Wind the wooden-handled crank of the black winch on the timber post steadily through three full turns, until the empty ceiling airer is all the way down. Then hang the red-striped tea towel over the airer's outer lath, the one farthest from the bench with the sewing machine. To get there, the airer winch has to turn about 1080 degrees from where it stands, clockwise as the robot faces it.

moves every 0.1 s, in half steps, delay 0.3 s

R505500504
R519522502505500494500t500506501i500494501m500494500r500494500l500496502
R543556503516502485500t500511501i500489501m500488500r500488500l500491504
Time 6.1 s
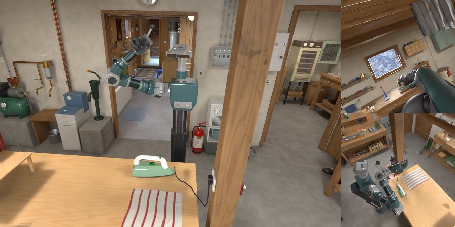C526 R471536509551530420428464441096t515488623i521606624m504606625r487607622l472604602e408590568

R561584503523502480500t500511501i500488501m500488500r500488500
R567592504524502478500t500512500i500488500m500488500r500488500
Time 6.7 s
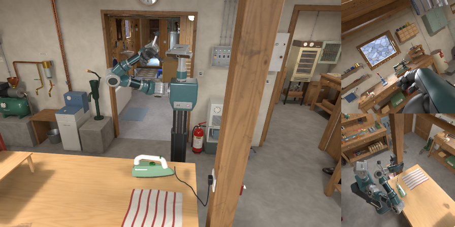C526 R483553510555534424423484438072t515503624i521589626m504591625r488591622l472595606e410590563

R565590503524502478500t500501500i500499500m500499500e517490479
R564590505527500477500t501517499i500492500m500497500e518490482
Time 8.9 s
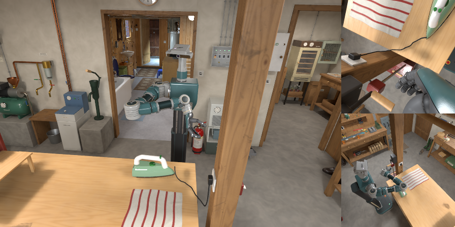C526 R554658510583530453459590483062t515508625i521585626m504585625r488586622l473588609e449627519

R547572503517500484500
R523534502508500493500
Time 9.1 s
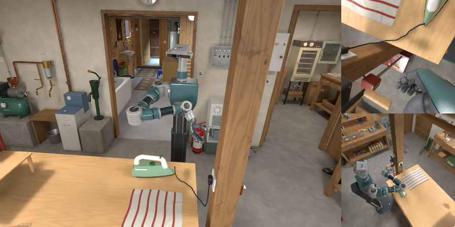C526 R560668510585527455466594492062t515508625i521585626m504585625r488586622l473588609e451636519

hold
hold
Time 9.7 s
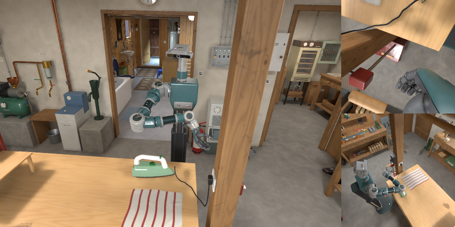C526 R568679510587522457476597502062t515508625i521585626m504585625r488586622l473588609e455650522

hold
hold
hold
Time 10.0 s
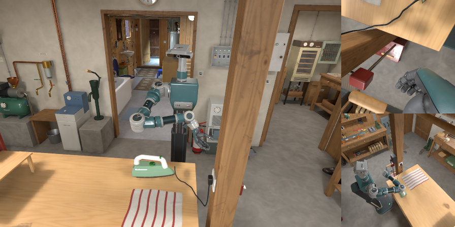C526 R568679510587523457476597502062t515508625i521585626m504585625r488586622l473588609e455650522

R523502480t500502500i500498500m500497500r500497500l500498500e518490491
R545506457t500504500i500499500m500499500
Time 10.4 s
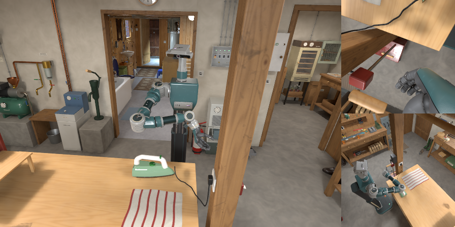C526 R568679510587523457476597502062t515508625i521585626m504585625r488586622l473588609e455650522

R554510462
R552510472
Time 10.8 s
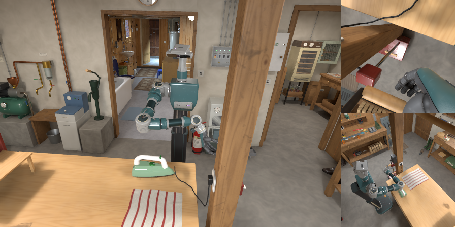C526 R580681499587523457476597502053t515515624i521582625m504582625r488583622l473585609e464649519

R551512478
R547512481e544498497
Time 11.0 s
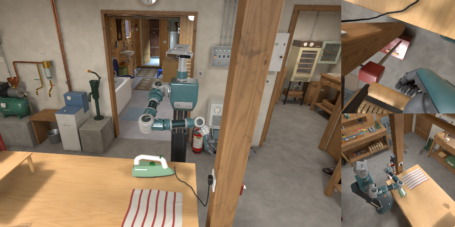C526 R585682497587523457476597502057t515511625i521583626m504583625r488583622l473585609e469649518

R530508488e528496498
Re510498498
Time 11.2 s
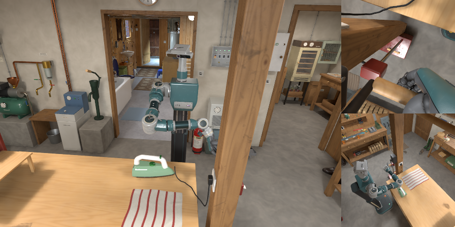C526 R590683494588523457476597502057t515511625i521583626m504583625r488583622l473585609e474650518

hold
hold
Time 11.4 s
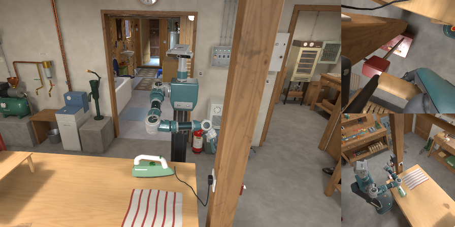C526 R594685492587523457475597502057t515511625i521583626m504583625r488583622l473585609e479650517

Rt501506500i500493500m500492500r500494500l500494500
Rt502521500i501490501m499491502r499489501l498484502
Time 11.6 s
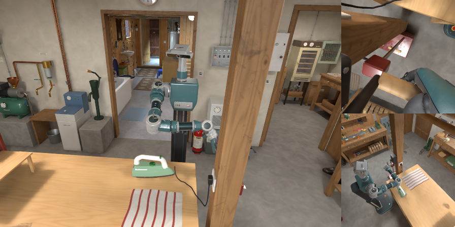C526 R594685492588523457476597502057t515511625i521583626m504583625r488583622l473585609e480650517

Rt502524500i501483498m500484496r498483497l499484501
Rt502524499i501483497m500484495r499484496l500484500
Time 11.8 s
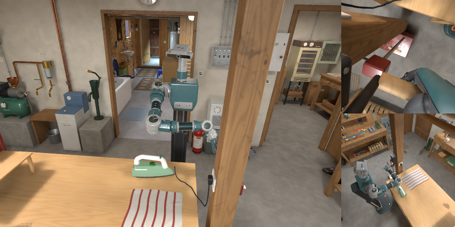C526 R595685492588523457476597502057t515511625i521583626m504583625r488583622l473585609e480650517

Rt502517498i500483496m501484494r501484495l502485498
Ri499486496m501485493r502485494l503486497
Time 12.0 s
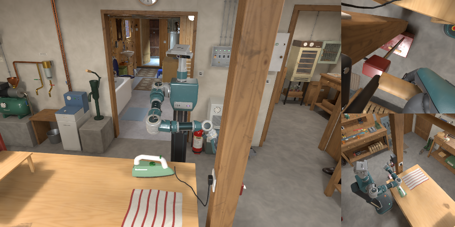C526 R595685492588523457476597501037t516523625i522575626m504575626r487575622l471574611e480650517

Ri498487495m501486491r502486493l505487496
Ri499487495m500487491r502487492l505488495
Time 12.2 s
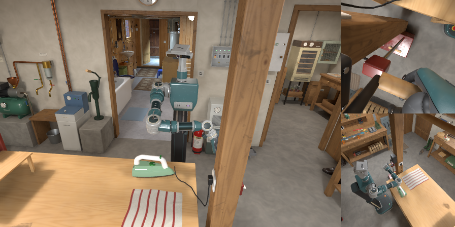C526 R595685492588523457476597501010t518538625i522563624m504563622r486564619l471564610e480650517

Ri499488495m500488490r502487491l505488494
Ri499489495m500489489r502488490l504492494
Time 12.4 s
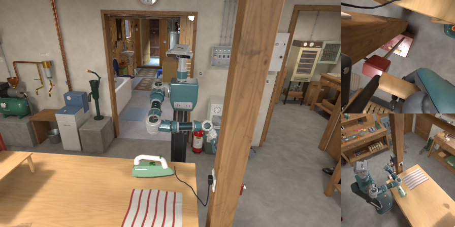C526 R595685492588523457476597501000t518543624i522555622m505553617r488554615l474555608e480650517

Rm499491490r501489489l503495495
Rt501505498m501495492r501493491l502497496
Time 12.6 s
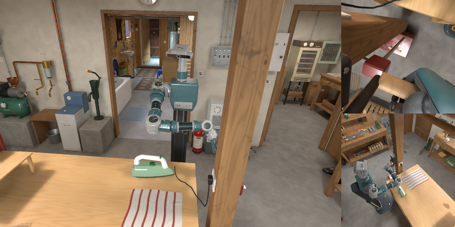C526 R595685492588523457476597501000t518541624i521551620m506545611r489545610l477547605e480650517

R508498502m501497493r501496492l502497496
R530496499r501498494l502498496
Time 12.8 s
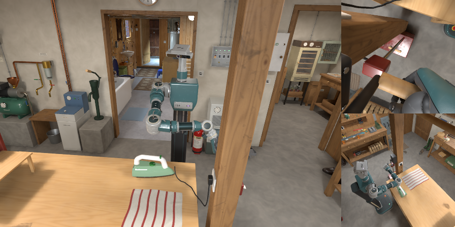C526 R595685492588523457476597501000t518539625i521549620m505538604r490537603l479541601e480650517

R556490498r500499494l502499496
R584474496r500499495l502499496
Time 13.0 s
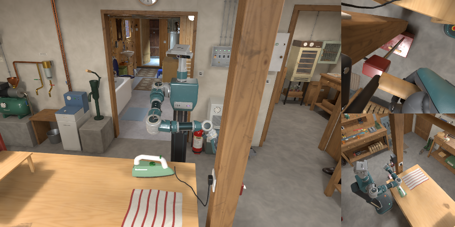C526 R595685492588523457476597501000t518539625i521549620m505536600r490533598l479538598e480650517

R598454494m500499498l502499496
R596432495500500500500l502499496
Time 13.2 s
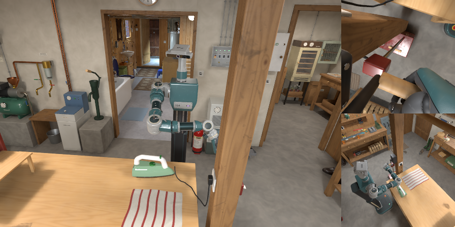C526 R597685492588523457476597501000t518539624i521548620m506535598r491532593l480536595e481650517

R581418497l502499496e581430497
R561402498l502499496e563406493
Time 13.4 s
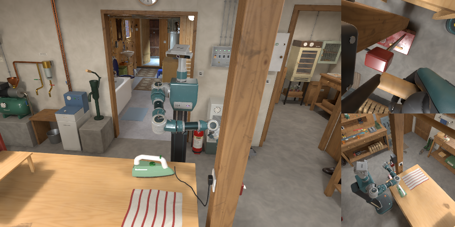C526 R606682491588522457476597501000t518539624i521548620m506535598r491532590l480536592e489649517

R542392500l502499495e542388491
R519386502e520384492
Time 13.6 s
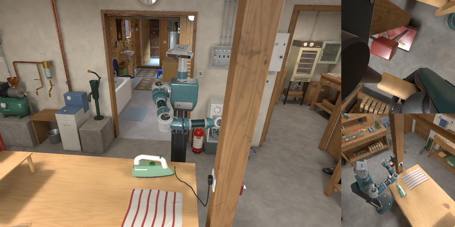C526 R615676490588522458476597501000t518539624i521548620m506535598r491531589l480535590e498646517

R499386502l502500496
R477388502e482390496
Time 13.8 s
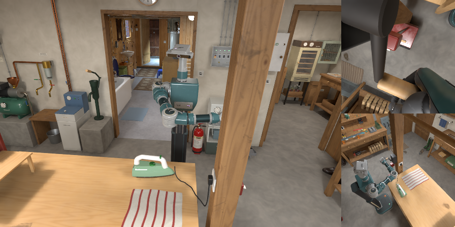C526 R620666490588521457477597501000t518539624i521548620m506535598r491531588l480534588e504637516

R458394504i499487492r499500501e459382498
R433404505i499486491e436394498
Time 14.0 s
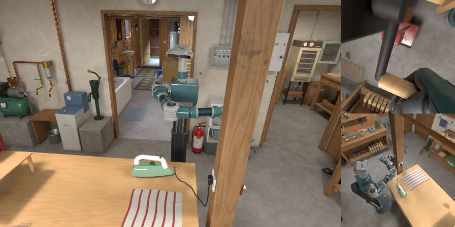C526 R621655490588521457477597500000t518539624i521548620m506535598r491531589l480534585e506626515

R414418507i499486491r499499500e424438496
R401440507i499486490r500498498e410476492
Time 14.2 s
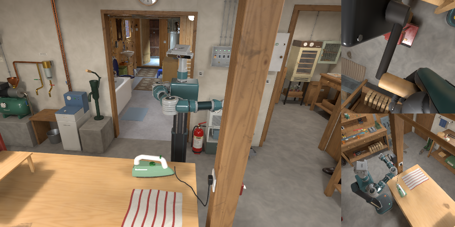C526 R619645490588521458477597500000t518539624i521548620m506535598r491532590l481534583e504617515

R392460508r501497497
R387488508r502497496l502499500
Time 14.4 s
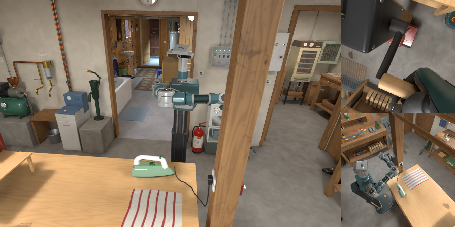C526 R612637491588521457477597500000t518538625i520547619m506535597r490532591l481534583e498605515

R384510506i498487491r501499498
R386536505i499489494r500501499l503498498
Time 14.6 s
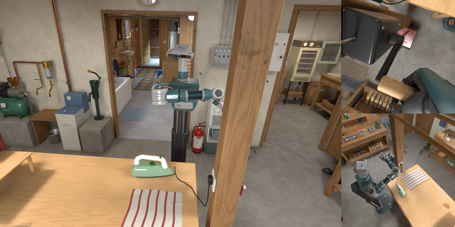C526 R603631491588521457478597501000t518538625i520546618m506535597r490531590l480534583e489602514

R395560507t501512497i499494497r499502501
R414582507t501521493i499497498l502500497
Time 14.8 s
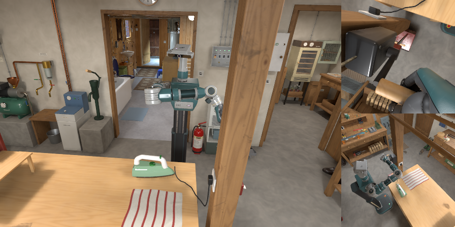C526 R592630492588521457477597501000t518537625i521545618m506535597r491529588l480534584e479602514

R434596508t502530488i500497498l502501499
R459608507t502532486i501496498l501502501
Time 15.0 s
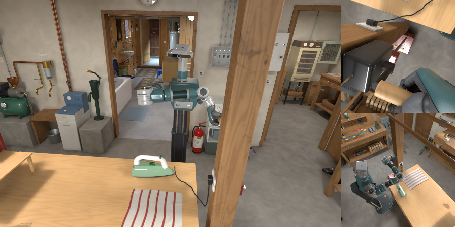C526 R581633492588521457477597501000t518534625i521543617m506535597r491530588l481532583e468604514

R479614506502500501500t502533484e473566505
R503618504t502533482
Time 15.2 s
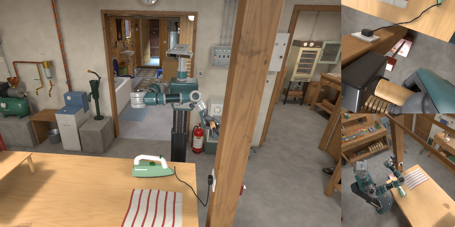C526 R572641493588522457476597501000t518538625i519546618m506535597r491531589l481532581e459608516

R522614504t502533481
R545608504t502533481e537568491
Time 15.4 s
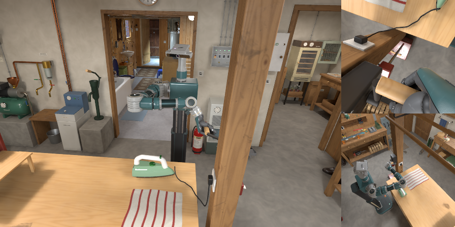C526 R568651493588522457476597501000t518541624i521549619m506536597r491532590l481533582e454614517

R566598501t502532482e561564489
R588582498t502531483e581556488
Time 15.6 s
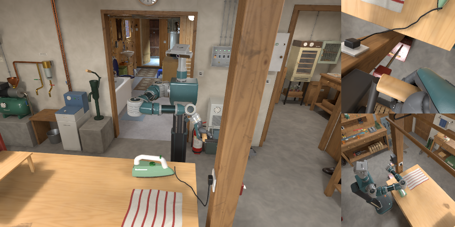C526 R568662493588523457476597501000t517543623i521550620m506536597r491532590l481533582e453621517

R606564498t502530484e596544489
R620540496t502529485e609528491
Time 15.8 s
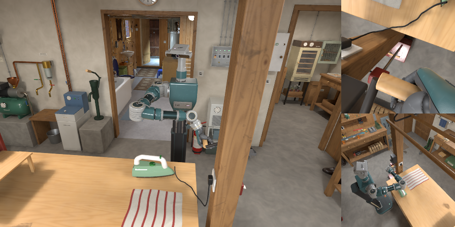C526 R571672493588522457476597501000t517544623i521551620m505536597r491532590l481533582e457628516

R627514495t502528486e615516496
R628484493t502527487e615522505
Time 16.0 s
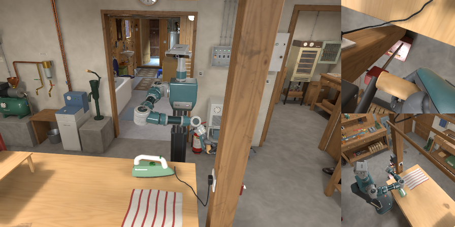C526 R579681493588522457476597500000t517544623i521551620m505536597r491532590l481533582e464634515

R621460494e611512509
R605436495
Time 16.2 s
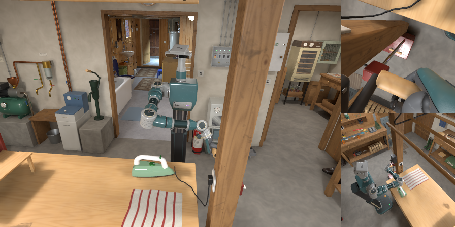C526 R590685492588520457478597499000t517543623i521551620m505536597r491532590l481533582e473639514

R589428499t502512495
R573412500t502505498
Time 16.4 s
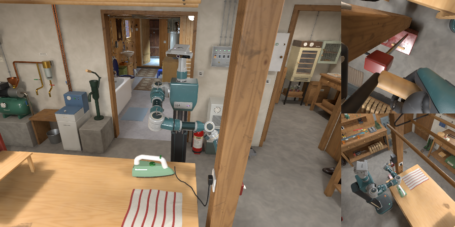C526 R602684491588518457479598498000t517544624i521551620m505536597r491532590l481533582e484643515

R557402501t502503498
R538394500t501504498e540422500
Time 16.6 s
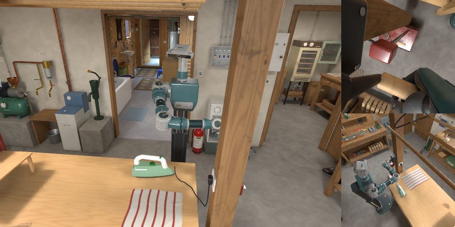C526 R612678490588520457478598500000t517544624i521551620m505536597r491532590l481533582e494642516

R521390502e524392496
R498388504i499489494
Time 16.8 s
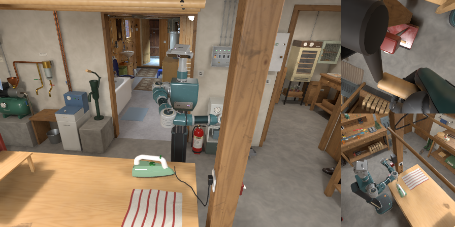C526 R618669490588521457477597501000t518540625i521549620m506535597r491532590l481533582e502637516

R475390506i499487492r501499499e475388497
R453400506i499486491r501498499e457396497
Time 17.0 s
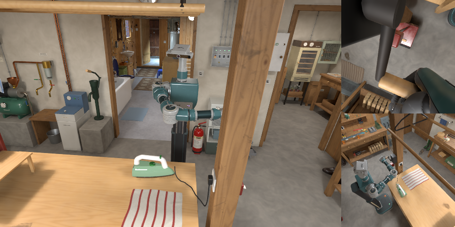C526 R621659490588521457477597501000t518538625i521547619m506535596r491532590l481533582e505631516

R430410506i500486491r501498498e436396500
R412428506i499486491r500498498e420430499
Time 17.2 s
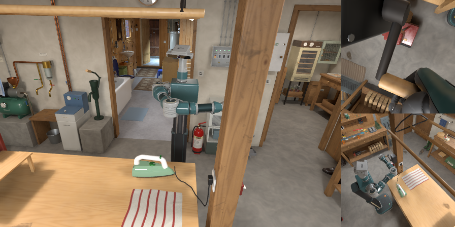C526 R620649490588521457477597501000t518538625i520546619m506534596r491532590l481533582e505620515

R399446507i498486490e406444501
R391468509r499498498e399468502
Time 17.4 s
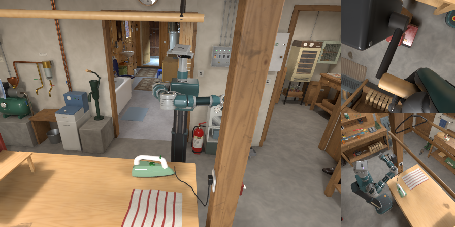C526 R615639491588521457477597501000t518537625i520545618m506534596r491531590l481534582e501609515

R392490508r498499498l501500501e401488503
R426502506i498487490r499501499l502500501e432500503
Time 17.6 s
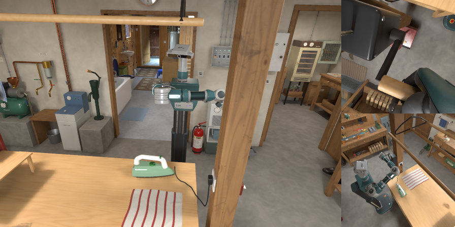C526 R606633491588521457477597501000t518537625i520545618m506534596r491531590l481534582e493601515

R465504503i498488492r500501500
Ri499494497
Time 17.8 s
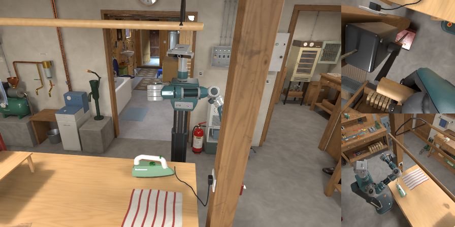C526 R596630492588521457477597501000t518536625i521544617m506534596r491530589l480534583e483597515

Ri499496498r501500500l503500499
R492508503i500496498l503500498
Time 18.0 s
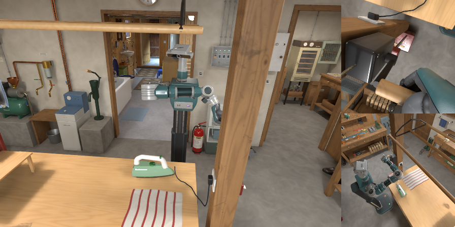C526 R589630492588521457477597502000t518536625i521544617m506534596r490531589l480533584e475597515

R458522504l503500497
R421540506l502500497
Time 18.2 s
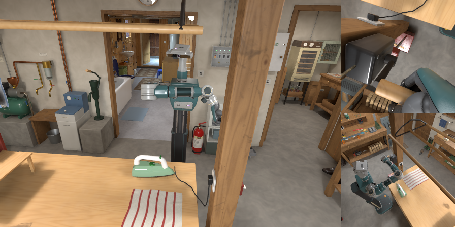C526 R589630492587522457476597502000t518536625i520545618m506534596r490531590l480533584e474597515

R405564507t501513496i500496497l501500497
R414584507t501521493
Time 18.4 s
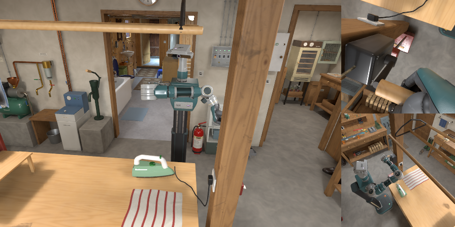C526 R589630492587522457476597502000t518537625i520546619m506534596r491531590l480533584e474597515

R437600505t502524492l500501501
R460610505l501501502
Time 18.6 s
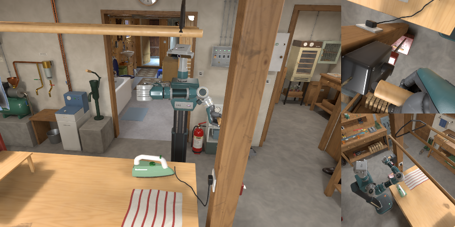C526 R580634493587522457476597501000t518536625i521545618m506534596r491531590l481533581e467598516

R487616505i498494497l501501502e481570498
R506616505t501520492e501568494
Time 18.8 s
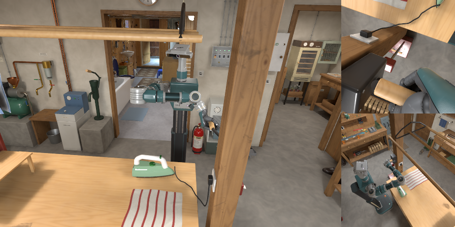C526 R571642493587522457476597501000t518539624i522547619m506535596r491531589l481533580e459603517

R529612505t502521492
R549606504t502521491
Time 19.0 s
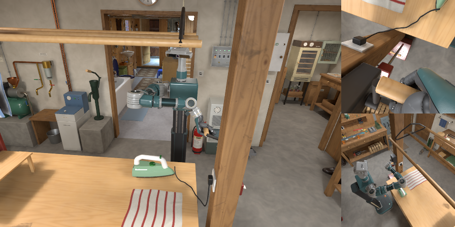C526 R567652493587522457476597501000t518541624i522548619m506535596r491531590l482534582e454609517

R573594500t502522491
R592580498e585556486
